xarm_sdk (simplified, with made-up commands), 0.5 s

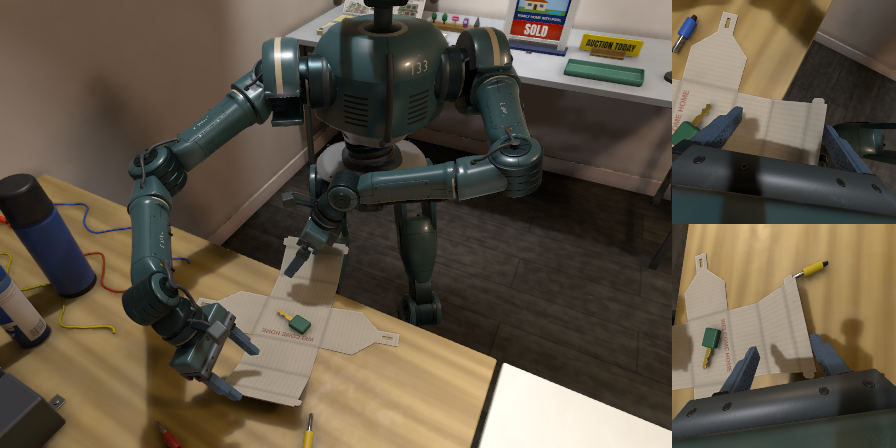R 559 -300 875, 10 50 -86, 95 -29 -6, 71. L 281 -204 871, -11 -49 -86, -95 30 -5, 110. Base. Camera 956 -145 1552, -75 3 -67, 6 100 -3
right.set_servo_cartesian([558.9, -299.8, 875.3, -176.3, -30.4, 71.0])
right.set_gripper_position(552)
left.set_servo_cartesian([280.6, -204.2, 871.2, -176.6, -30.1, -109.1])
left.set_gripper_position(850)
base.move(0.0, 0.0, 0.0)

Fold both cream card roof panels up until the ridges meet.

right.set_servo_cartesian([577.8, -303.4, 840.3, -170.6, -30.1, 68.1])
right.set_gripper_position(540)
left.set_servo_cartesian([260.9, -173.5, 844.6, -171.5, -29.8, -111.3])
left.set_gripper_position(668)
base.move(0.1, 0.0, 0.0)
